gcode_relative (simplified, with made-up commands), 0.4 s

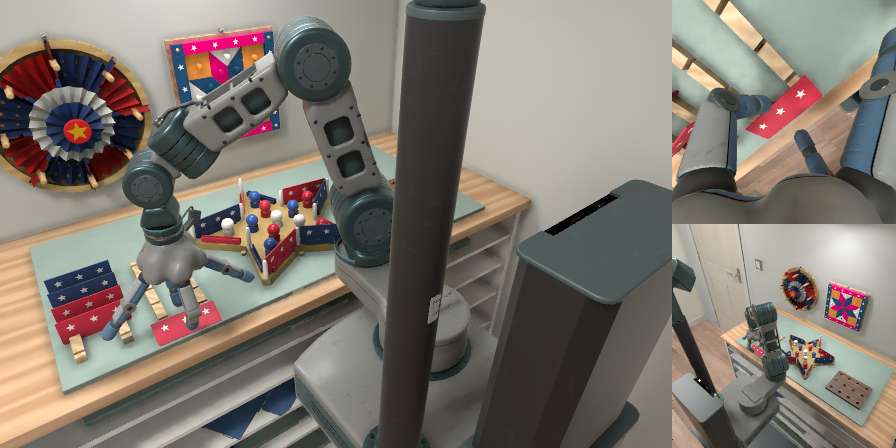R 362 282 50, 0 0 -100, -100 3 0, 49, tips 0 -34 157, 125 0 137, 0 33 157, -124 0 138. Base. Camera -294 425 630, 68 -49 -55, -59 -81 -1

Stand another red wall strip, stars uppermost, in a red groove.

G91 G1 X3.5 Y0.6 Z-20.1 A0.0 B0.0 C0.0 S49.8
